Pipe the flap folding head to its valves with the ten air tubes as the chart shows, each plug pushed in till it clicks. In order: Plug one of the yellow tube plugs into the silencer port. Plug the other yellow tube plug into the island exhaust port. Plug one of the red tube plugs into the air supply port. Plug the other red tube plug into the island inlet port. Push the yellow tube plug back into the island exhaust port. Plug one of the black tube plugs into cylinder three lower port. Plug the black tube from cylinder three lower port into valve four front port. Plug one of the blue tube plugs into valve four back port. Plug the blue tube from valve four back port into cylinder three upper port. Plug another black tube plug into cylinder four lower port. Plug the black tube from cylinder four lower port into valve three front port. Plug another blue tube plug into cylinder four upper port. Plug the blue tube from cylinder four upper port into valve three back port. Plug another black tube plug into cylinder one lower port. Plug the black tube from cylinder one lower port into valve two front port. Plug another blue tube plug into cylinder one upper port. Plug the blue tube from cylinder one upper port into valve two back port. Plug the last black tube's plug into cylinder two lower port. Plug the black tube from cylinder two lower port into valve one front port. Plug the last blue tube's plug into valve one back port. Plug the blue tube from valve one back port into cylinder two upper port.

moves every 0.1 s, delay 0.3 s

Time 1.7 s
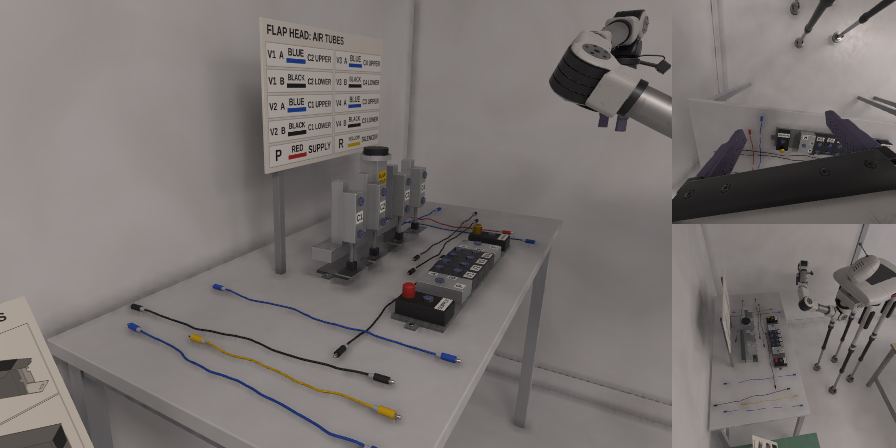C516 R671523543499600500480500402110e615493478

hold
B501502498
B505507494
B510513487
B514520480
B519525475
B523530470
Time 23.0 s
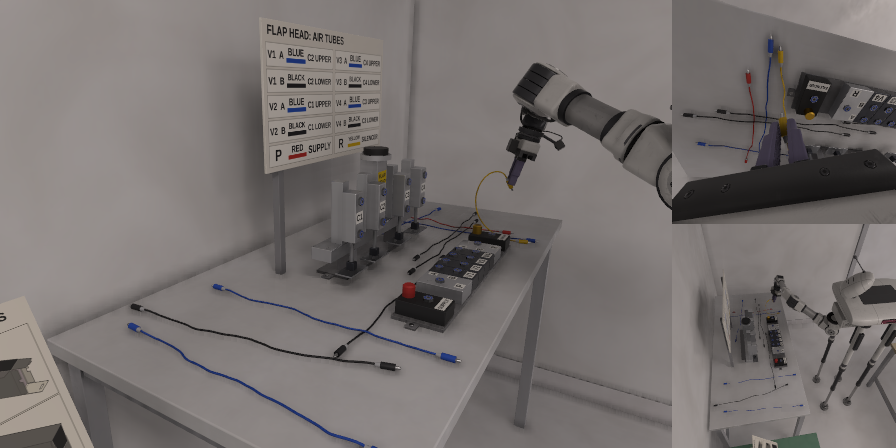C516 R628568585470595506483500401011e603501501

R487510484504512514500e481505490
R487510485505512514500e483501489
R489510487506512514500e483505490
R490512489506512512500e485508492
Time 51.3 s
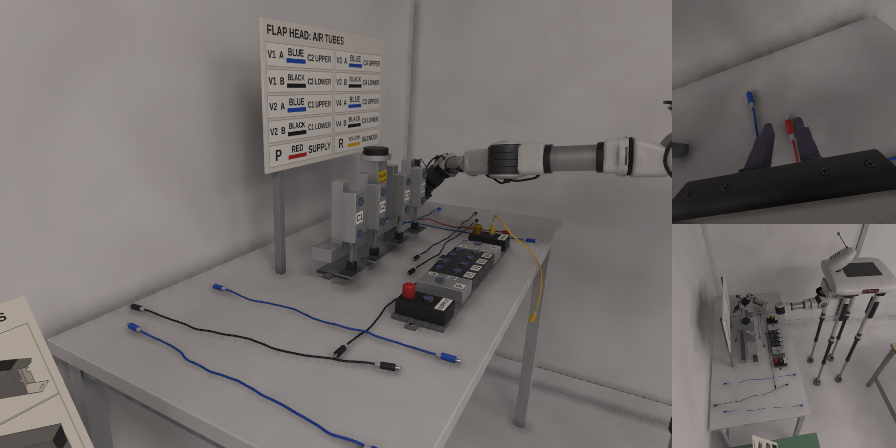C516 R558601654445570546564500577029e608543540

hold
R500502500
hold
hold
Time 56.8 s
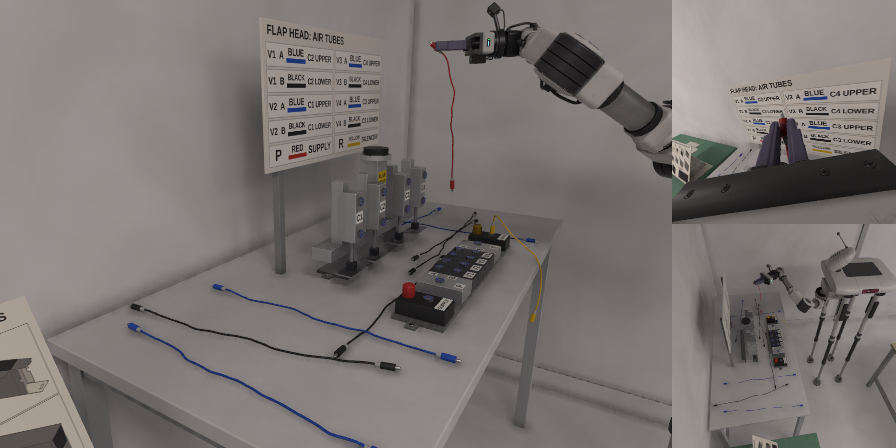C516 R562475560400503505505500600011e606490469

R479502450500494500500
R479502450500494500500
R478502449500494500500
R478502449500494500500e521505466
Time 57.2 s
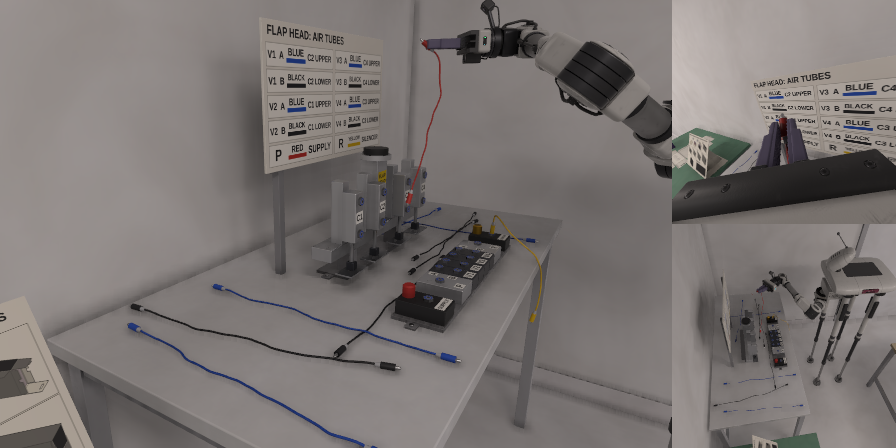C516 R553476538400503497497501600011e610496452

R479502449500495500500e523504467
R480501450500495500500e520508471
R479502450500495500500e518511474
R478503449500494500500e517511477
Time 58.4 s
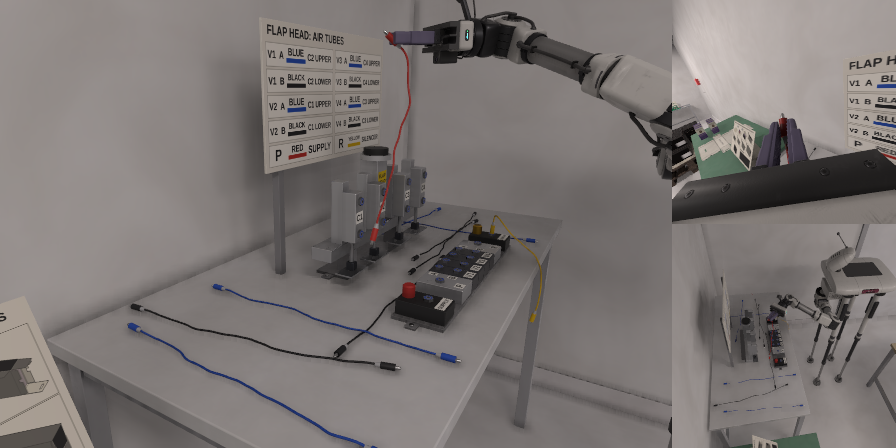C516 R524478473404503472472500596011e631509421

R479502450500494500500e505506495
R480502450500495500500e506504495
R480502449500495500500e503504497
R480502450500495500500e500504499
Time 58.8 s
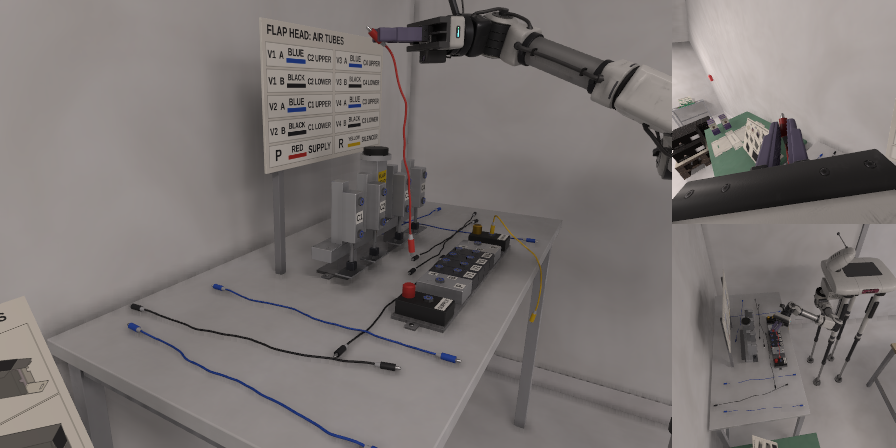C516 R515479451407503465465500593011e634513418

R481502454500495501500e497503501
R482503458500495501500
R485506465500495500500
R488508472500496500500
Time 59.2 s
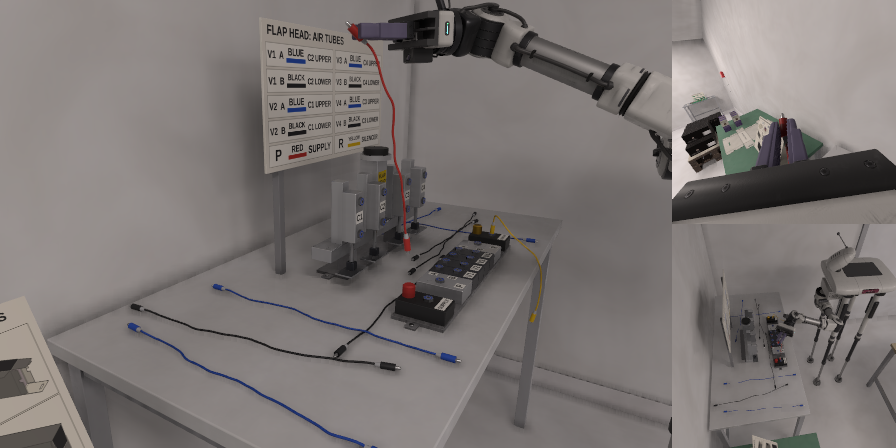C516 R506480429409503458458500591011e634514417

R494506485
R498502495
hold
hold
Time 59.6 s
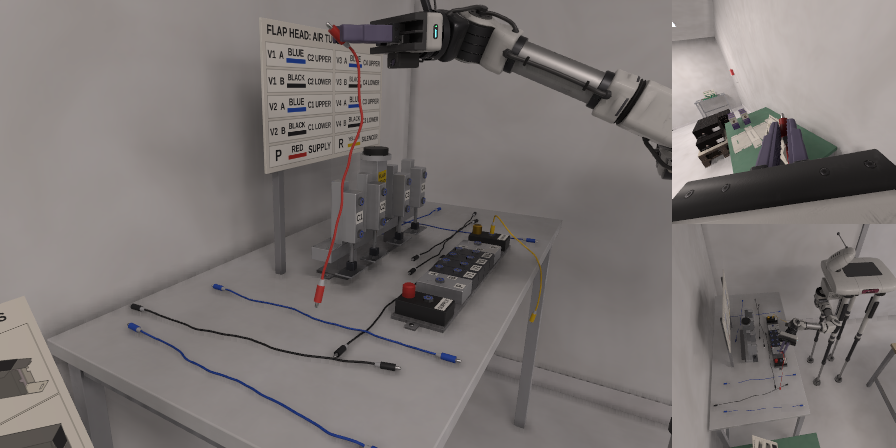C516 R501483417412503453453500588011e632516418

hold
hold
R498511496502500497500
R496524491503500493500
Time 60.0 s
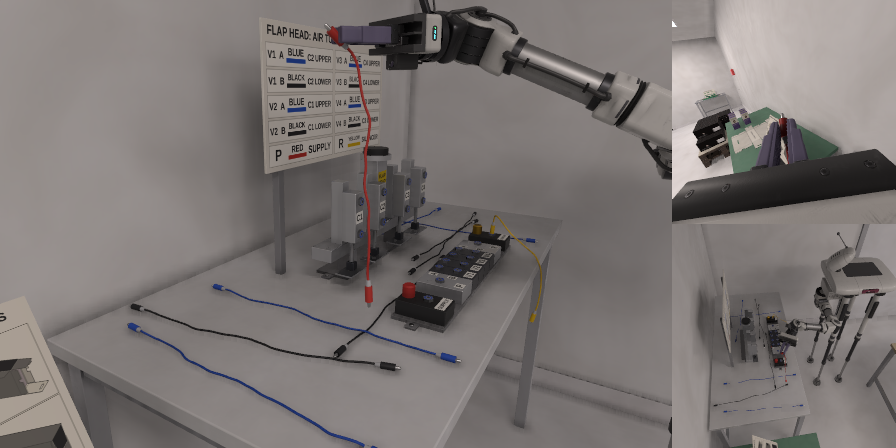C516 R501482417412503453453500588011e632516418

R495535490505500490500
R496541492506500488500e499502500
R497546494507500487500
R498548495507500487500
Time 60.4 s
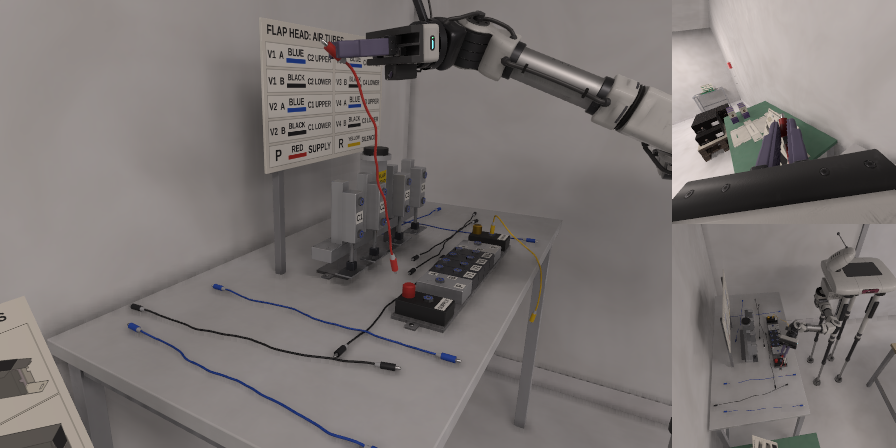C516 R500491414413513453453500588011e632518418

R497551495507500487500
R497550494507500487500
R498549494507500487500
R498548495507500487500
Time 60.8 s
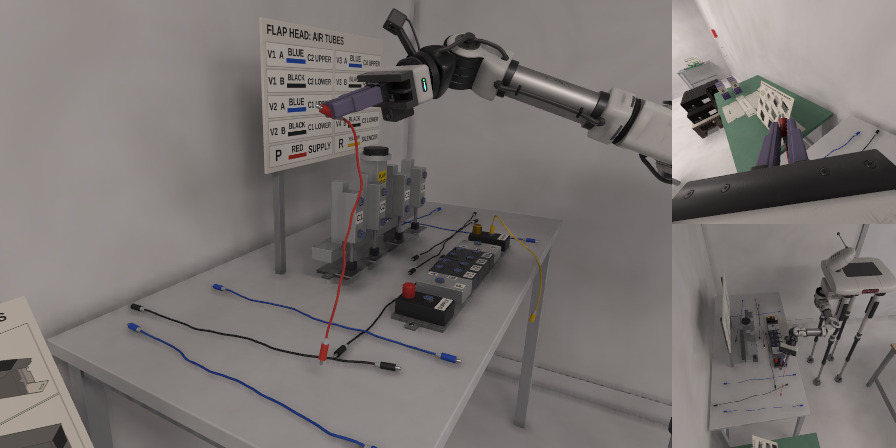C516 R499509412416531455453500588011e631520418

R498547496507500487500
R499543496507500488500
R500536496506500490500
R501528499504501492500
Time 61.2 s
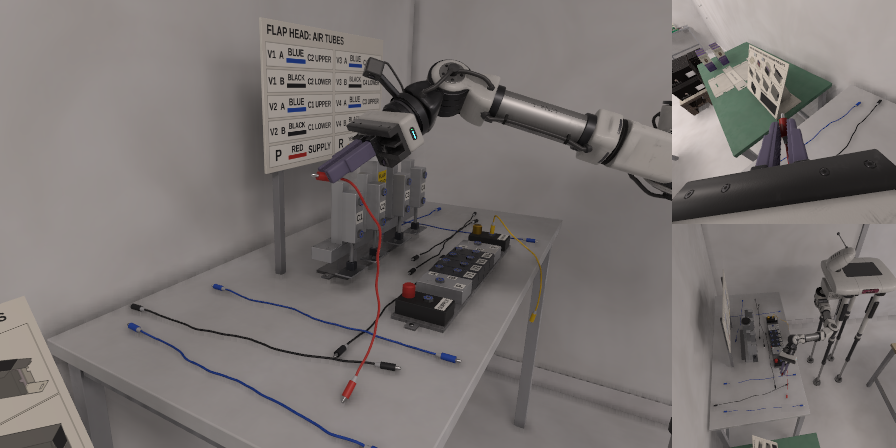C516 R497533410425554460453500588011e627526420

R503520502503504494500
R504514506503508495500
R506510508503512494500
R508507511503516492500
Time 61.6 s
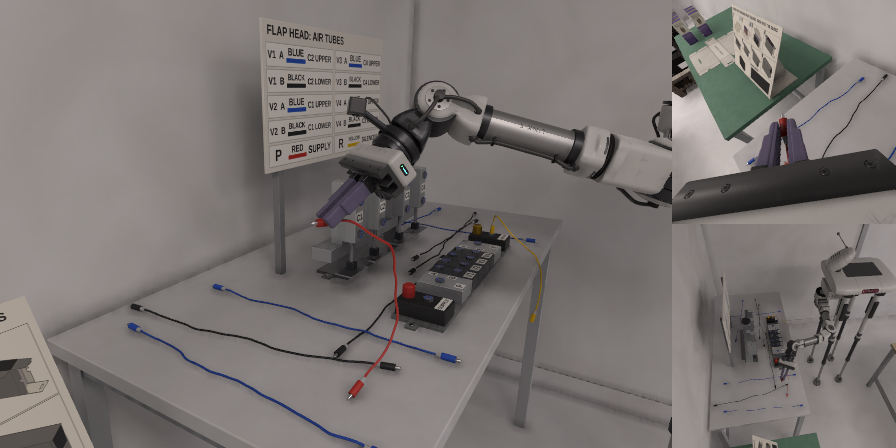C516 R498546409432565466455500590011e625530422

R510506512502517492500
R510506513502517492500
R511507513502517491500
R511507513501517491500
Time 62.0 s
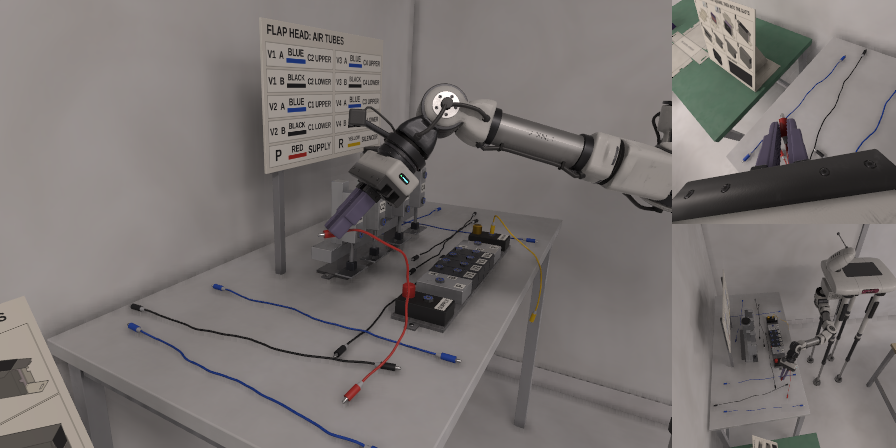C516 R501550414434573483476500597011e627531420

R511507513501517491500
R511507513500517491500
R511506513499517491500
R512506512499516491500
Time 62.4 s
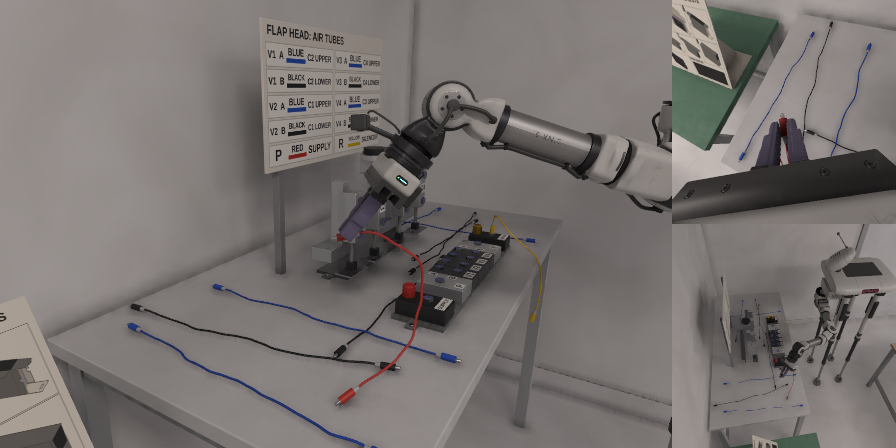C516 R506553419442581500501500600011e627531421

R512507511498516491500
R512507512498517491500
R512507512497517491500
R512507511497517491500
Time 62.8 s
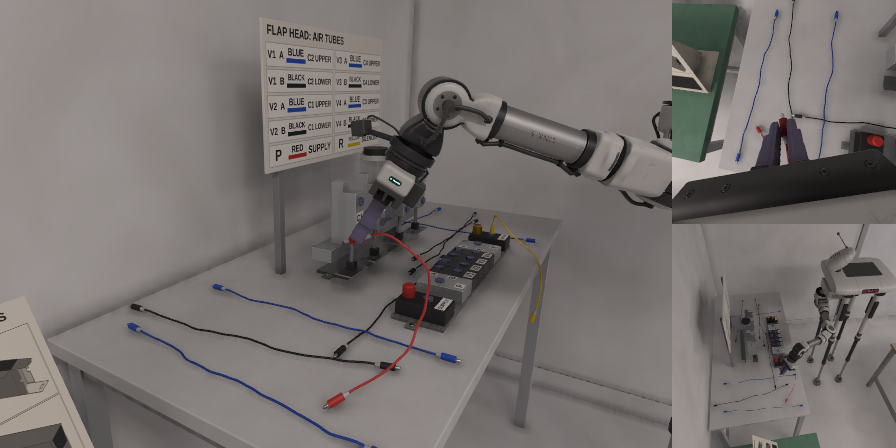C516 R511555424455588512526500597011e624529423

R512506511496517492500
R512506510495516492500
R512506509495516492500
R512506510495517493500
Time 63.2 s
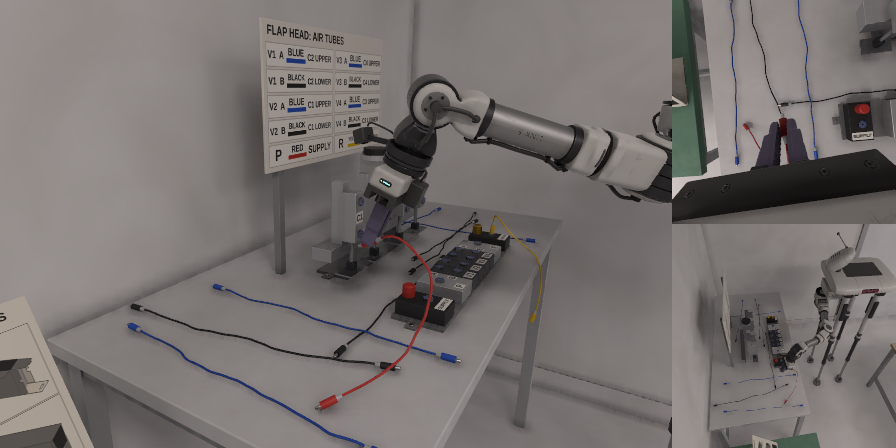C516 R516558429470594517550500587011e621527426

R512506510494517493500
R512506509494517493500
R512506509494517494500
R511505508494515495500
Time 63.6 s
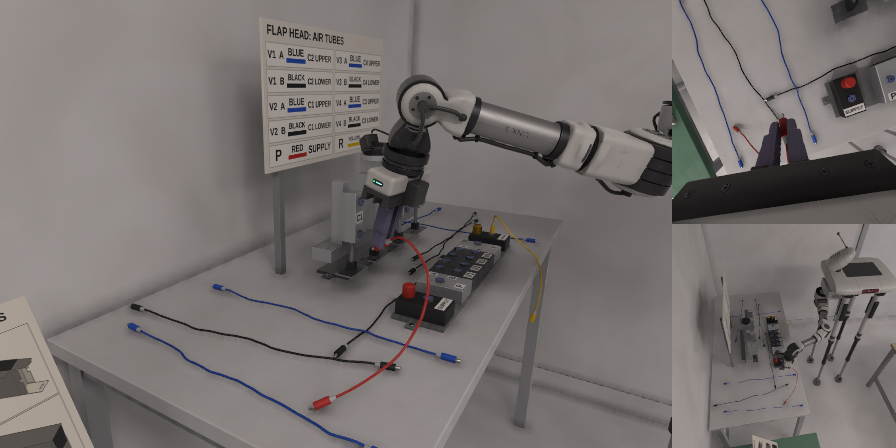C516 R520561433483597515567500574011e619526428

R507503505496509497500
hold
hold
R500500499500500500500
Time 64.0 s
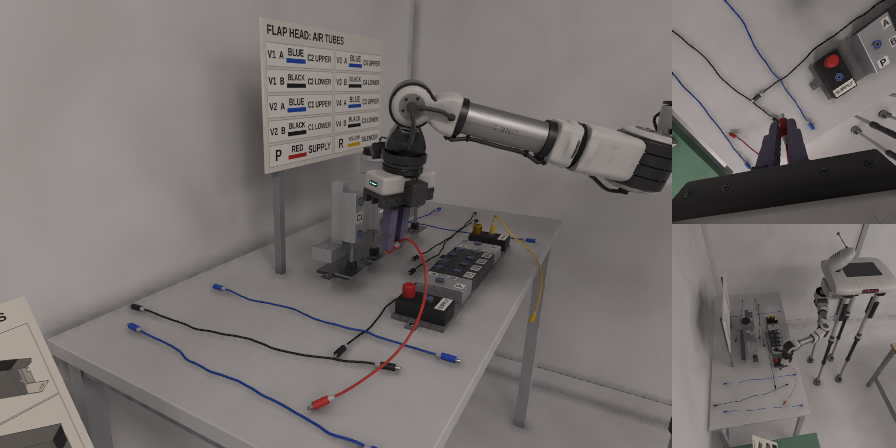C516 R525563437494599509583500556011e617525430

hold
R500500500499501499500
R504502503497506498500
R508504507494513497500
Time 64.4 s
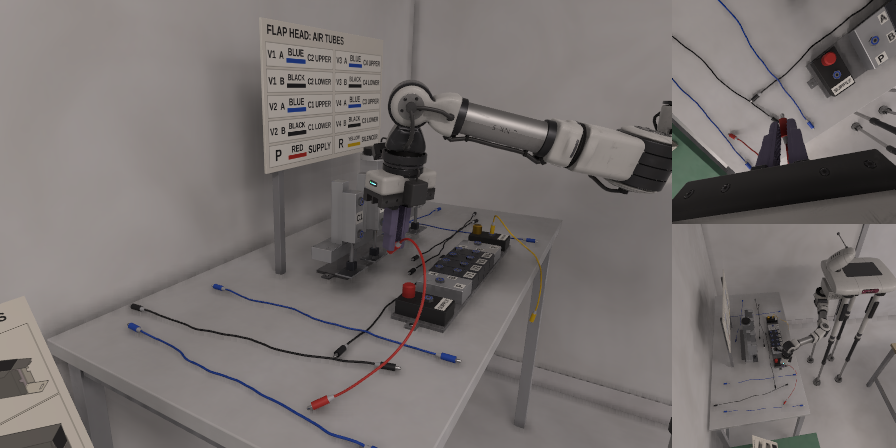C516 R526563437494599509583500555011e617525430

R510506508492516496500
R511505508492517496500
R511506508492517497500
R510505508492517497500
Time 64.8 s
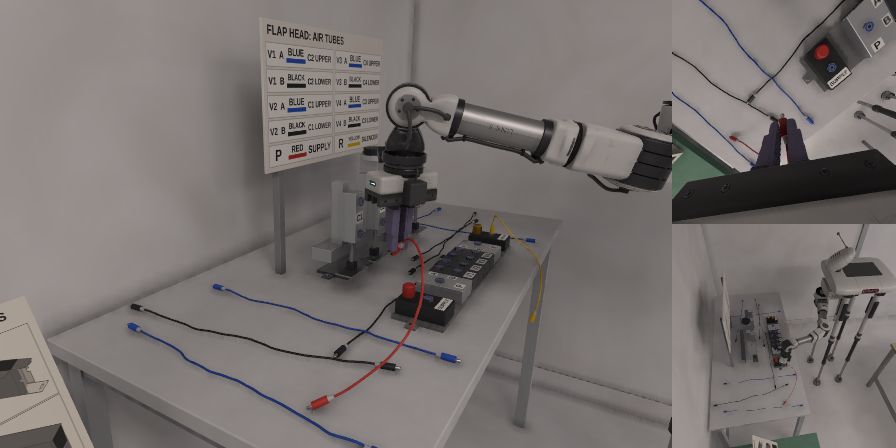C516 R528565439499600501591500541011e617525430

R510505508492517497500
R509505509492517498500
R509505508491516499500
R509505507491516500500
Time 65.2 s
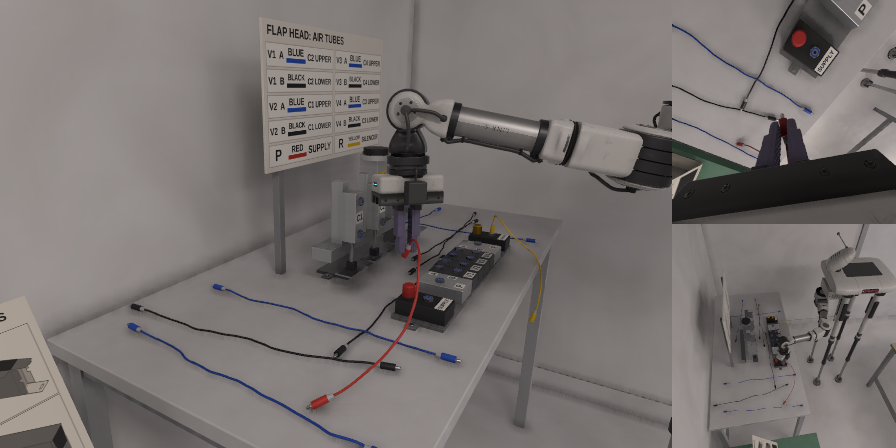C516 R532567442502600490598500520011e618524429

R509505508492517500500
R508505508492517501500
R507504508491517501500
R508504509491516502500
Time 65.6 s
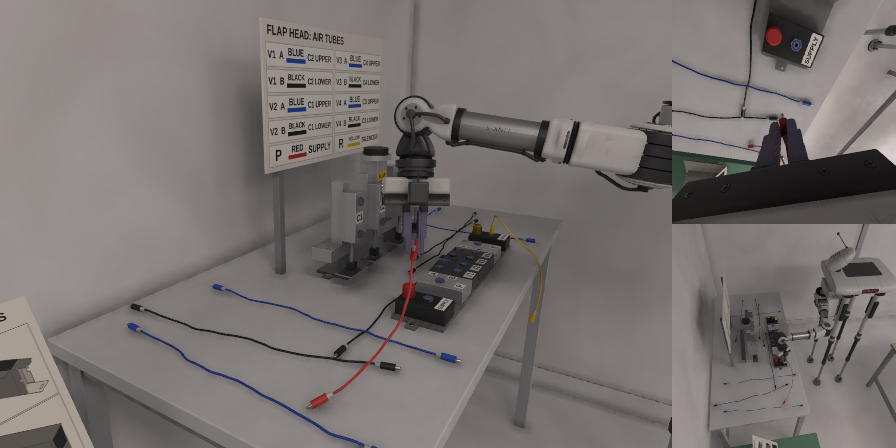C516 R537569446498597476600500492011e621523426

R507504509492516503500
R507505508492517503500e509501492
R507504509492517503500
R507505509493517504500
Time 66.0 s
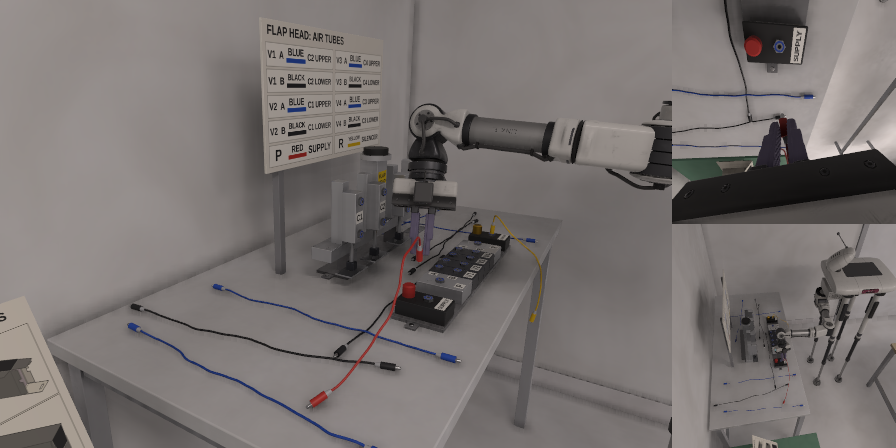C516 R540571449487593465594500467011e625521423

R507504510493517504500
R507504510493516505500
R506504510493516506500
R506505509493517506500
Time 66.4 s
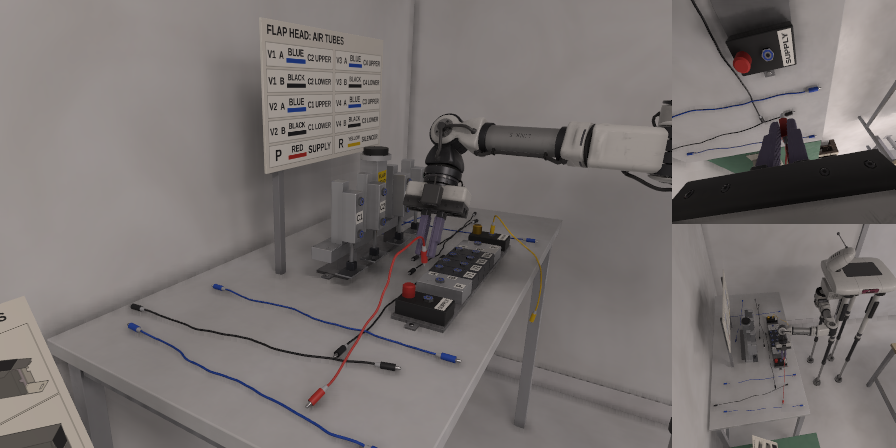C516 R543573453474588460585500447011e628521420

R506504510494517506500
R505504510495517506500
R504505509495517507500e516504490
R503506508495516507500e515508490
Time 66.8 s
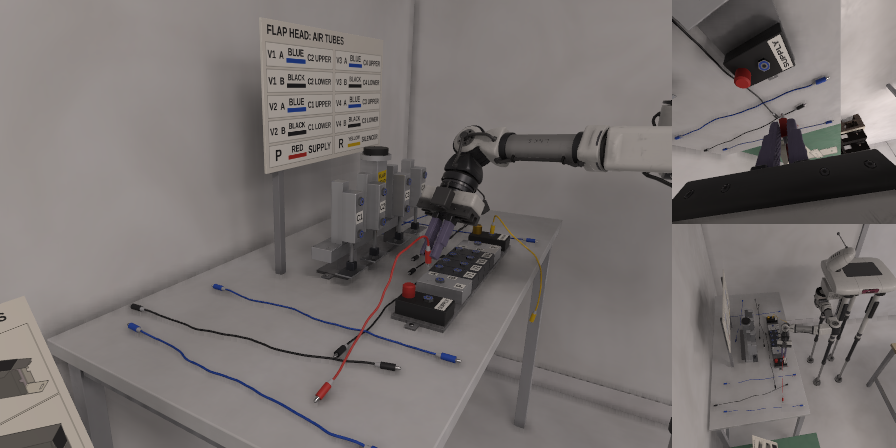C516 R546575457455580460566500425011e635520416

R504514507497511505500e510510493
R505521507499505503500
R504523505
R501519502
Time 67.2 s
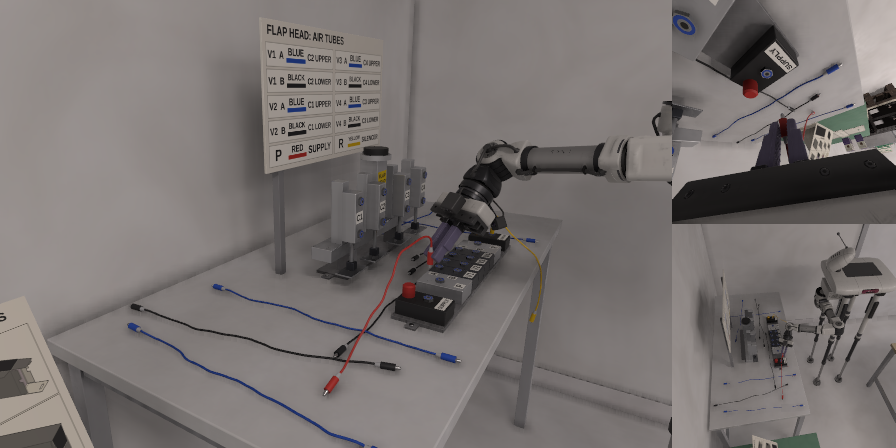C516 R547577461441573466549500413011e640522413

R500512500
hold
hold
hold
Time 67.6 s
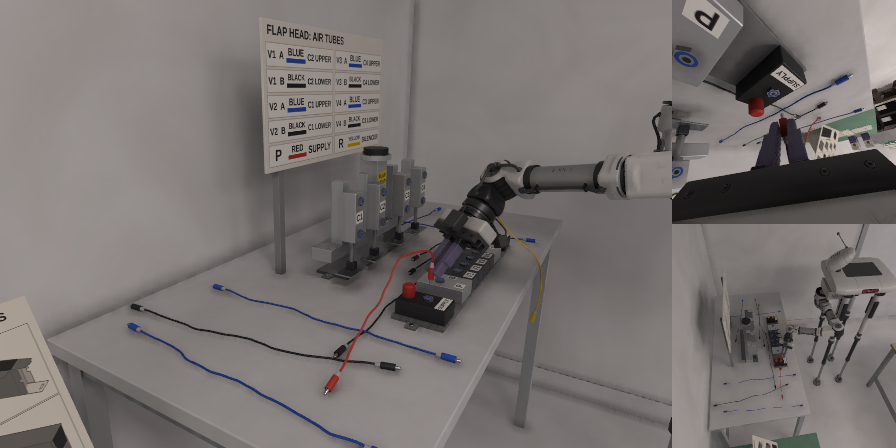C516 R548587462439572467547500412011e640527412

hold
hold
hold
R500504502
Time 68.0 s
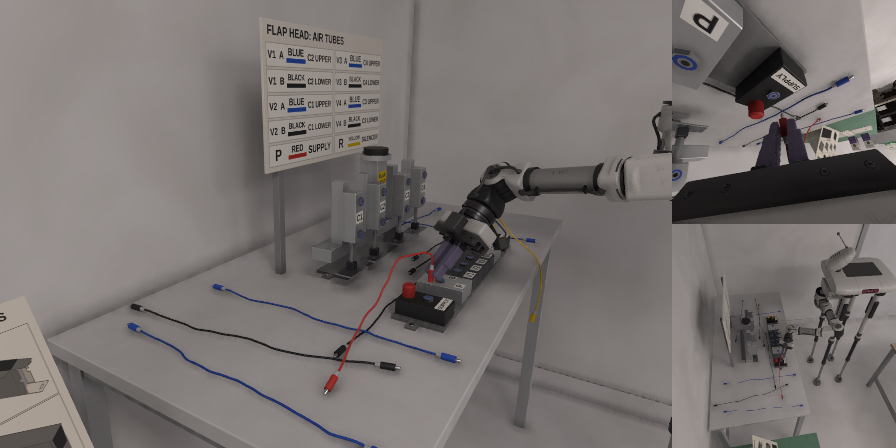C516 R548587462439572467547500412011e640527412

R500509505
R500512506
R500513505500500499500
R500512503
R500510501
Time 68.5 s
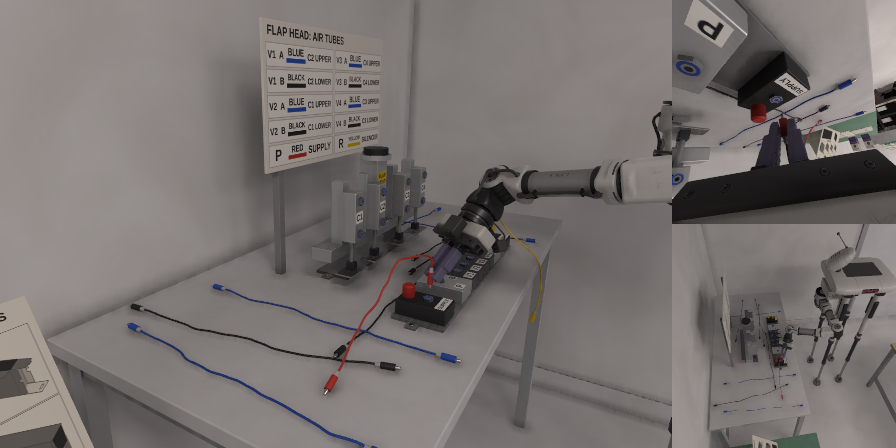C516 R548589463439572467548500412011e639528413

R500508500
R500507500
hold
hold
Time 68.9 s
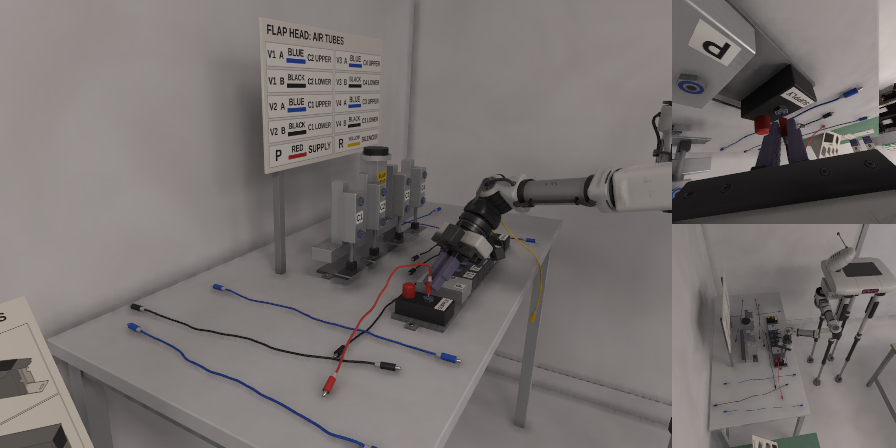C516 R548594464439572467548500412011e637531413

hold
R500505500
R500508500
R500509500
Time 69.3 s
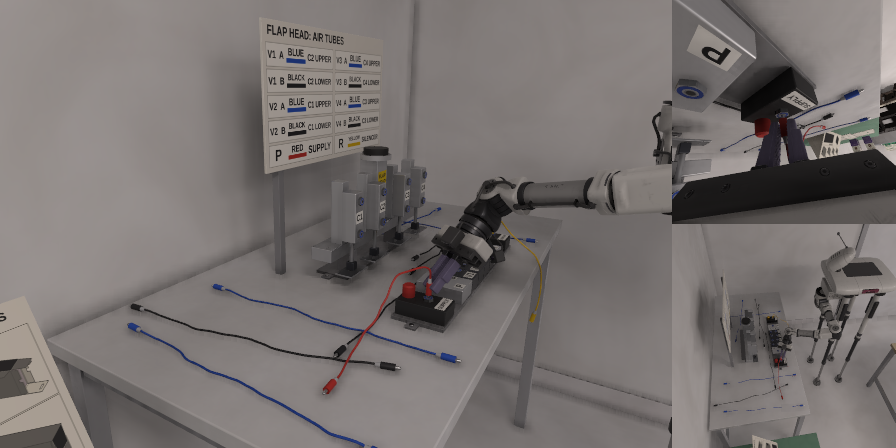C516 R548595464439572467548500412011e637531414

R500511500
R500511500
R500508500
hold
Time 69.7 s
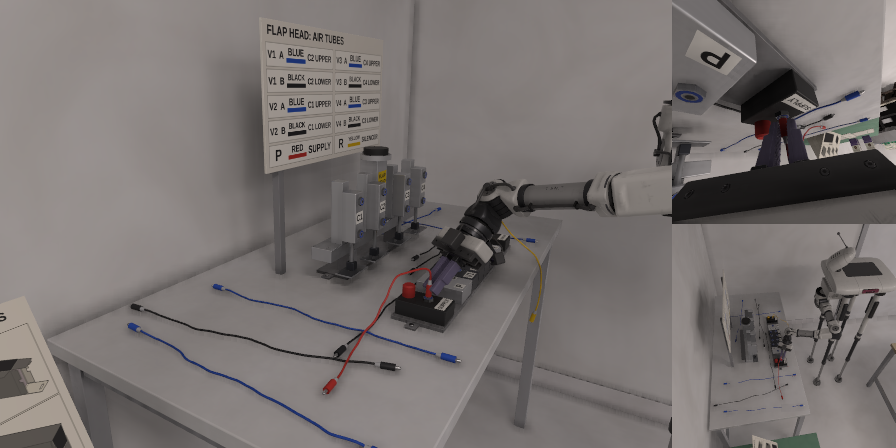C516 R548596464438571467548500412011e637532414

Re501506500
R500505500
R500501500
R500499500
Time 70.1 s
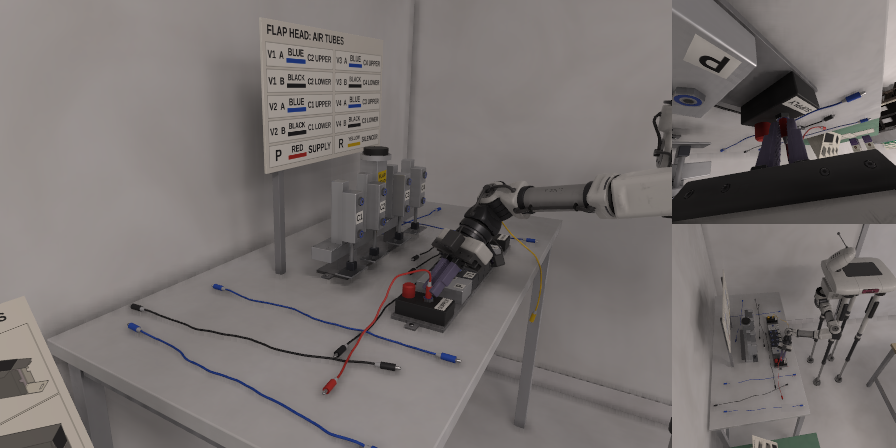C516 R548597464438571467548500412011e637533414

R500498500
hold
hold
R500498500500500501518
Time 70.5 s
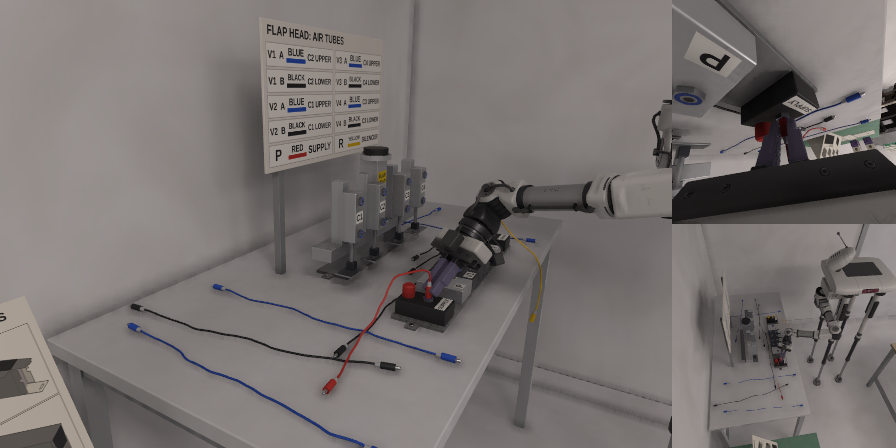C516 R548597464439572467548500412011e637532414

R500499500
hold
R501501500
hold
hold
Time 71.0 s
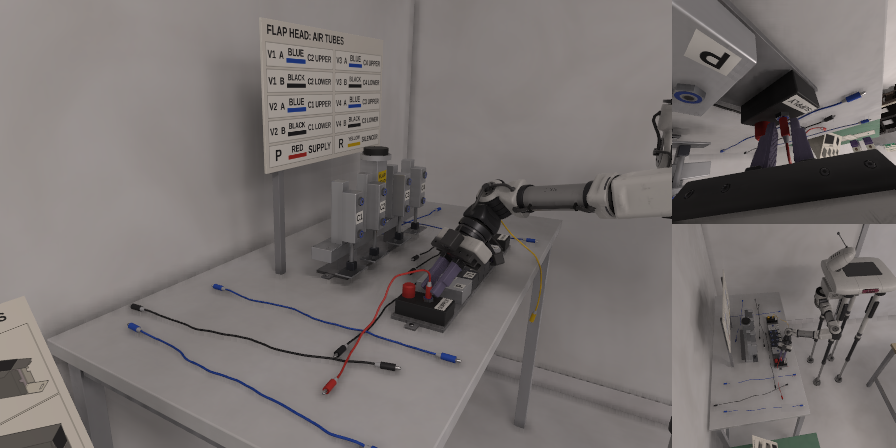C516 R548596464439572467548500412029e637532413

hold
R500500500
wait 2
R507497504
R514493507500499499500
R516487507501494497500
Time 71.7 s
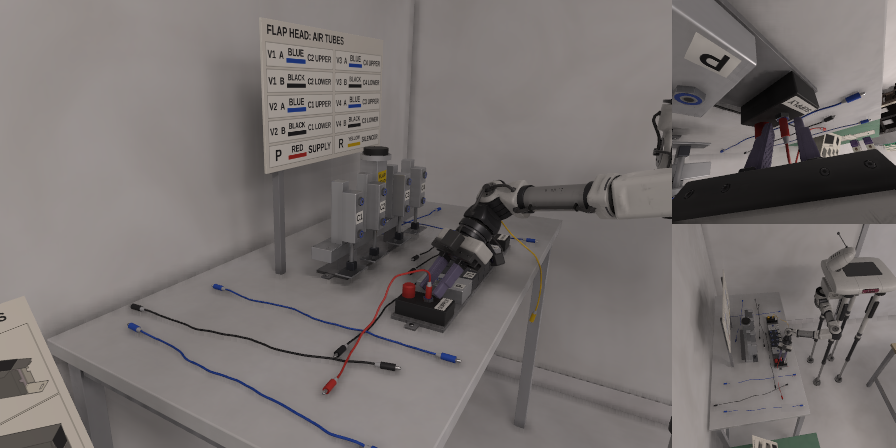C516 R548597464439572467548500412029e637533413

R514483505502488496500
R512480504504484495500
R510479502505483494500
R507479500505482494500e487497510
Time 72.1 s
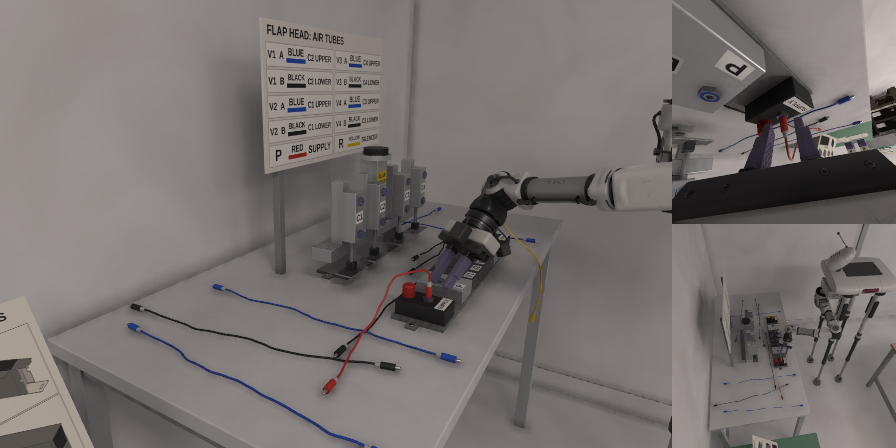C516 R554591467444574463555500417029e636530414

R504479498505482494500e487496510
R500479496505482494500e489483509
R498479494506482495500e491468510
R497481494506482496500e494469509
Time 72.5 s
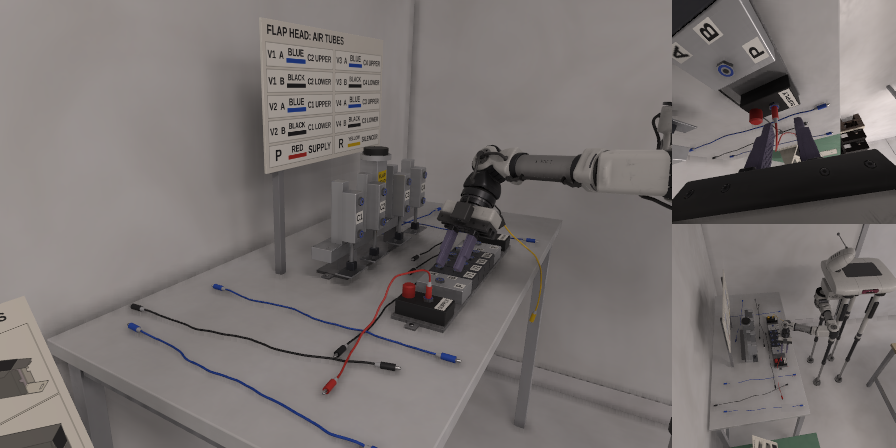C516 R558582467462582457575500434029e631528418

R495479494506483496500e495471510
R494479493507483497500e497474509
R494479493507482498500e497483507
R495479494507482498500
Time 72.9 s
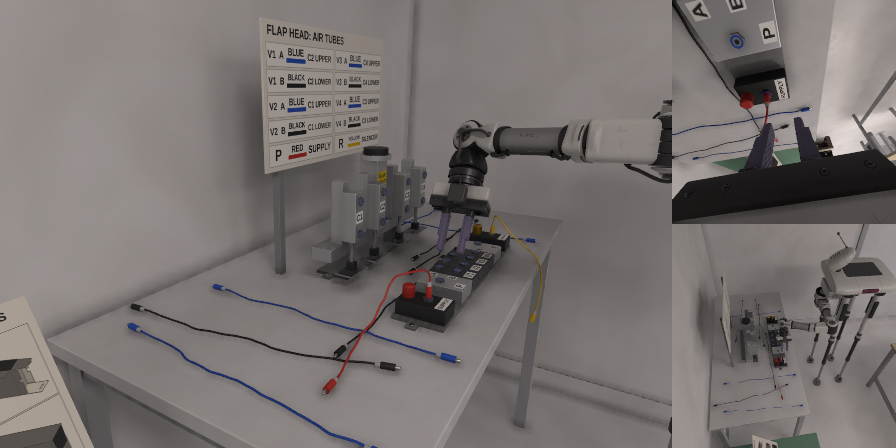C516 R556573465479588456590499456029e628515422

R495480494507482498500
R494480493507482498500e499485506
R494481492507483499500e500481507
R493482492507483500500
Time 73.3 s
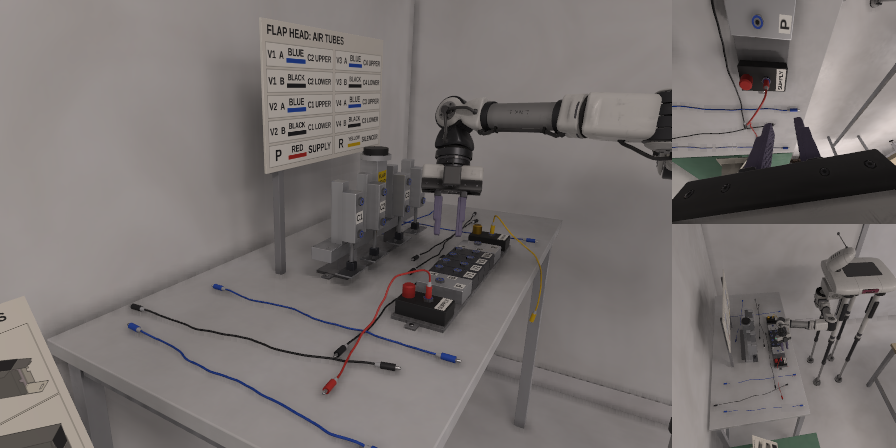C516 R554564462493592462598500482029e626510424

R493484492508482500500
R492485491508482501500
R492486490507482501500
R492487490507483502500
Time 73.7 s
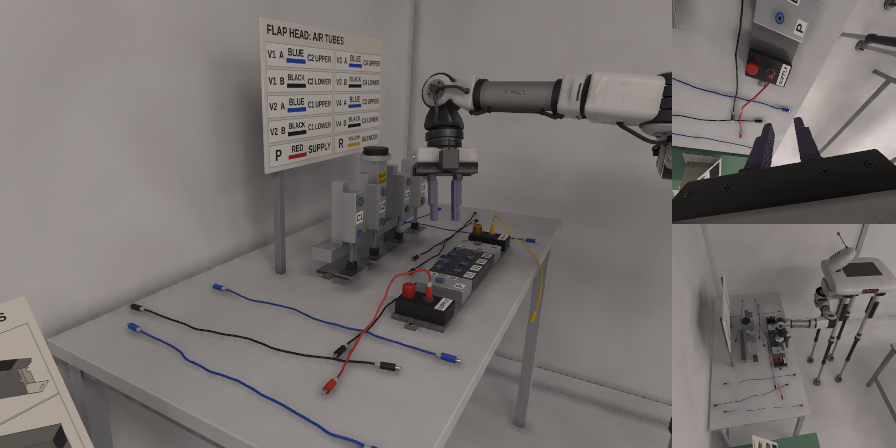C516 R551556459503596473600499508029e626505426

R491488489507483502500
R490490487506482503500
R490491487506482503500
R490492485506482504500
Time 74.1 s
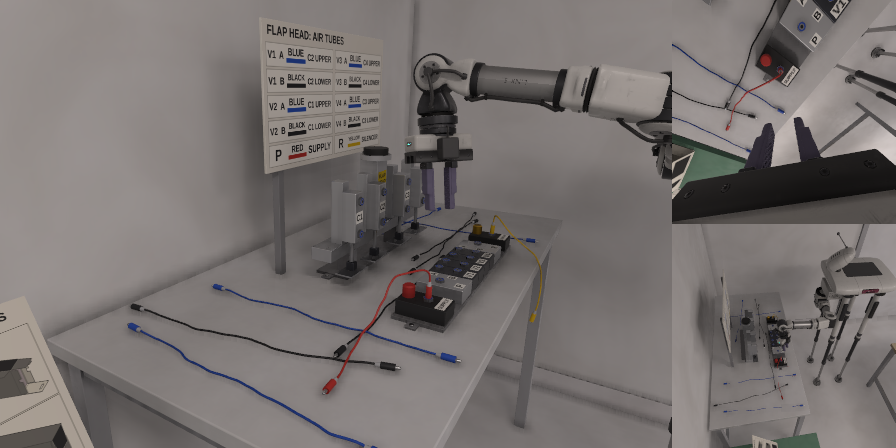C516 R548550454506599485594499534029e626505426

R489493484506483504500
R488495483506483504500
R488497483506482505500
R488498482505482506500
